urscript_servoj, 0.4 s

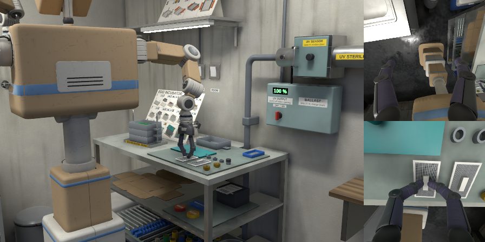R joints 88 81 143 125 46 -27 -109, -48 -470 31, 0 0 -100, -100 -7 0, 7, tips 0 -9 145, 0 14 146. L joints 142 1 -129 81 -61 55 -103, 430 123 398, 0 0 -100, -1 -100 0, 126, tips 0 75 146, 0 -74 147. Torso joints 636. Base. Camera -1263 429 458, 80 -58 -18, -59 -81 -1
servoj([1.5382, 1.4103, 2.4922, 2.1843, 0.8082, -0.4678, -1.9099]) # right
rq_move(241) # right
set_thumb([0.000, -0.009, 0.145]) # right
set_index([0.000, 0.014, 0.146]) # right
servoj([2.4718, 0.0142, -2.2516, 1.4211, -1.0635, 0.9606, -1.8032]) # left
rq_move(0) # left
set_thumb([0.000, 0.075, 0.146]) # left
set_index([0.000, -0.074, 0.147]) # left
set_torso([0.636])
set_base([0.000, 0.000, 0.0000])

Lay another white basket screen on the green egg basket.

servoj([1.7030, 1.0931, 2.0905, 2.3496, 1.0632, -0.3834, -1.6865]) # right
rq_move(255) # right
set_thumb([0.000, 0.000, 0.141]) # right
set_index([0.000, 0.000, 0.141]) # right
servoj([2.4709, 0.0159, -2.2529, 1.4204, -1.0637, 0.9612, -1.8052]) # left
set_base([0.000, 0.000, 0.0001])
